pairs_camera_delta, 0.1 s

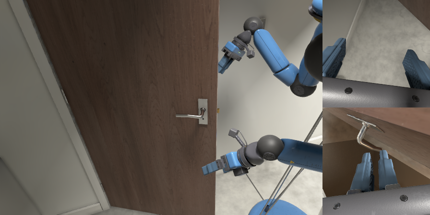R 264 -169 1189, -53 76 39, -69 -12 -71, 14. L 194 218 935, -57 45 69, 79 7 61, 94. Camera 1795, -11 -78 -61

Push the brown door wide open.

R: position x=-40 y=-16 z=-14 rotation rx=-7.7 ry=-1.8 rz=+2.8 | L: position x=+0 y=+0 z=+0
